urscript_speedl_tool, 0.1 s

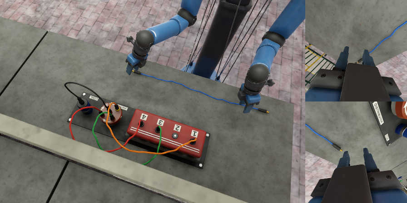R -79 849 562, -29 96 -4, -69 -24 -68, 40. L 464 847 362, 17 96 -21, -9 23 97, 40. Base. Camera 1007, 3 91 41, 100 -3 0

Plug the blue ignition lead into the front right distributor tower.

speedl(in_tool([0.014, -0.099, 0.050, -0.01, -0.50, -0.50]), a=5) # right
rq_move(146) # right
speedl(in_tool([-0.121, 0.058, 0.094, -0.01, -0.49, 0.49]), a=5) # left
rq_move(145) # left
set_base([0.000, 0.000, 0.00])
